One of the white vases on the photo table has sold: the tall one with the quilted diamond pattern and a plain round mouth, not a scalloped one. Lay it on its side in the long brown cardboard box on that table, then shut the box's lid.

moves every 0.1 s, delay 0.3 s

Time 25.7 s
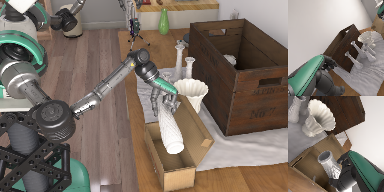C534 R516663469496593464597512522025t516519624i515574625m506545563r490543556l478542551e436635422 L486619624529596496412528539063t515492624i521415626m504414625r488414622l472412609e398643647

R500501501
R499506500
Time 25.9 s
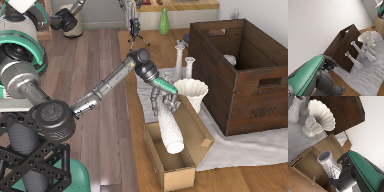C534 R516663469496593464597512522025t516519624i515574625m506545563r490543556l478542551e436635422 L485619624529596496412528539063t515492624i521415626m504414625r488414622l472412609e398643647

R499513500
R500522501500501499500t501541484
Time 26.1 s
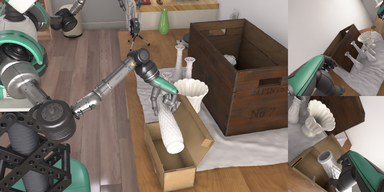C534 R517663469496593464597512522025t516519624i515574625m506545563r490543556l478542551e436635422 L486619624529596496412528539063t515492624i521415626m504414625r488414622l472412609e398643647

R501530501
R500535501e496505499
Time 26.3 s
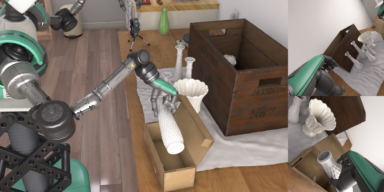C534 R516665469496593464597512522025t516519624i515574625m506545563r490543556l478542551e436635422 L485619624529596496412528539063t515492624i521415626m504414625r488414622l472412609e398643647

R500536501
R500533500
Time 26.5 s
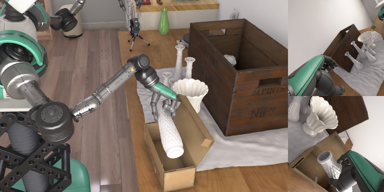C534 R517670469497593465597512522025t515519624i515574625m506545563r490543556l478542551e435636421 L485619624529596496412528539063t515492624i521415626m504414625r488414622l472412609e398643647

R499531500
R499527500
